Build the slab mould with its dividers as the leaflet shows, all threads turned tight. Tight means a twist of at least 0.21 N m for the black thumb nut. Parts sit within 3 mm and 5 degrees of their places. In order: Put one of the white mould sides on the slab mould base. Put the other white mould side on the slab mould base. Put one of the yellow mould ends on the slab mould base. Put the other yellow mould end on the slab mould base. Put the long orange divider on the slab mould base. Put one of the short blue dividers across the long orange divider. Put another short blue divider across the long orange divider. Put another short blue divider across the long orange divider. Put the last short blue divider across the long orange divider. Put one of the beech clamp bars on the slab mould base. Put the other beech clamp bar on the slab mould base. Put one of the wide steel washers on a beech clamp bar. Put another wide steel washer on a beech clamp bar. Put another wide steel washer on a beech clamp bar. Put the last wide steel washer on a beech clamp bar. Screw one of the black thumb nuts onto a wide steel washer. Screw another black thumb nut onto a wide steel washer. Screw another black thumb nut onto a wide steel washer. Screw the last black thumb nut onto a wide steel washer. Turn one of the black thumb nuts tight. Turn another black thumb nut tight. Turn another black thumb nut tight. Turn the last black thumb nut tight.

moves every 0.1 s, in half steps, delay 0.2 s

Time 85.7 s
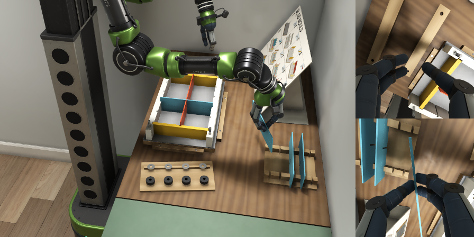C541 R563715488503600499402503479000t500494644i512508646m488508646e462668512 L527714606512599508527504404022t500520645i512481646m488481646e431667632

R398486627499434507500
R396490628499434507500
R396494628496434506500
R396498628496434506500
R396502628496434506500
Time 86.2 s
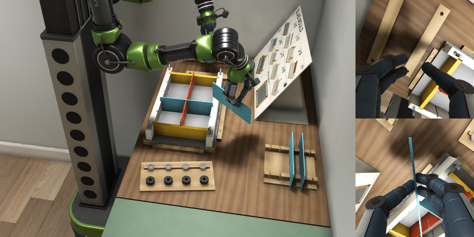C541 R541711516499600497424498435000t500494644i512508646m488508646e443671518 L528714606512599508527504404022t500520645i512481646m488481646e431667632

R398506627496434506500
R405512617496436506500
R413516607495440504500
R430520586497446504500
R446522565499456503500
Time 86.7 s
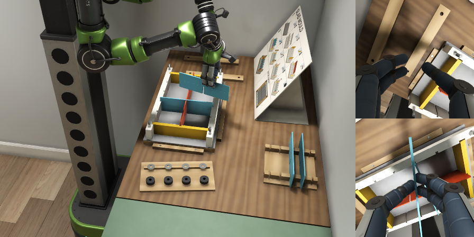C541 R522712540498600492460492409000t500494644i512508646m488508646e431671517 L527714606512599508527504404022t500520645i512481646m488481646e431667632

R467518538499470503500
hold
hold
Rt500523486i500479489m500480489
hold
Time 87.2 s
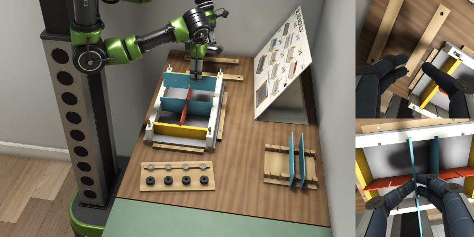C541 R513715551499600490484490402000t500494644i512508646m488508646e429671516 L527714606512599508527504404022t500520645i512481646m488481646e431667632

hold
R500500500505502502500
R502504499508504503500
R502510499506504504500
R502516499504502505500
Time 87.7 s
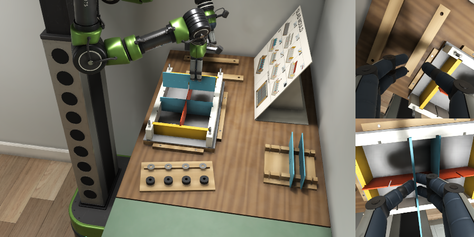C541 R513715551498600492484491402000t500494644i512508646m488508646e429671516 L527714606512599508527504404022t500520645i512481646m488481646e431667632

R500518500
R498520501
R498520501
R498518501
R502514499
